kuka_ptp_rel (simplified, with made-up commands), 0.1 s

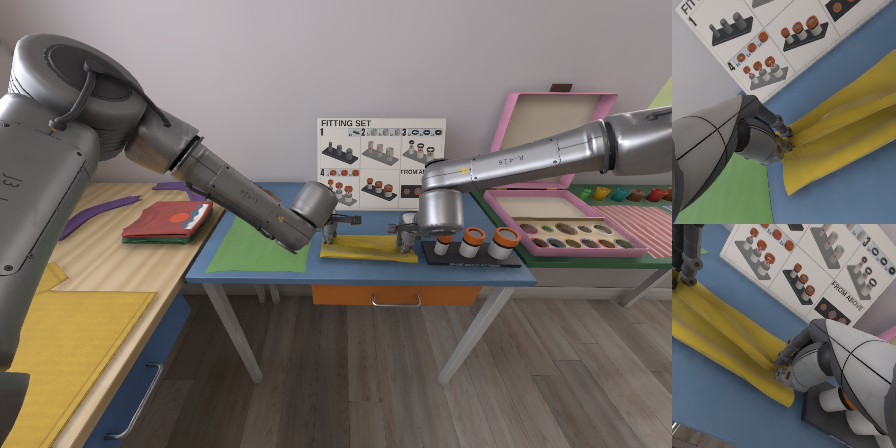R joints 102 59 -110 107 -122 51 -91, 636 -187 779, 3 0 -100, 100 -4 3, 0, tips 18 47 133, 26 61 135, 6 59 134, -11 46 60. L joints 109 36 -124 111 47 -49 120, 669 21 778, 3 0 -100, -100 4 -3, 0, tips 19 -53 131, 29 -61 137, 5 -53 133, -11 -47 60. Torso joints 544. Base. Head 0 38. Camera 142 -1 1255, 79 0 -62, 0 -100 0

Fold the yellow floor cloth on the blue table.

R: PTP_REL {A1 -0.04, A2 -0.07, A3 -0.10, A4 -0.55, A5 0.70, A6 -0.32, A7 -0.77}
R: SET_thumb({thumb_x -0.5, thumb_y -5.0, thumb_z 1.5})
R: SET_index({index_x 0.7, index_y 2.5, index_z 0.9})
R: SET_middle({middle_x 0.6, middle_y 2.7, middle_z 1.6})
R: SET_ring({ring_x 0.0, ring_y -0.5, ring_z 3.0})
L: PTP_REL {A1 0.05, A2 -0.13, A3 0.01, A4 -0.45, A5 0.72, A6 0.49, A7 -0.76}
L: SET_thumb({thumb_x -2.0, thumb_y 13.5, thumb_z 9.5})
L: SET_index({index_x 2.1, index_y -7.5, index_z 4.1})
L: SET_middle({middle_x 0.4, middle_y -7.0, middle_z 4.6})
L: SET_ring({ring_x 0.0, ring_y 1.5, ring_z 3.5})
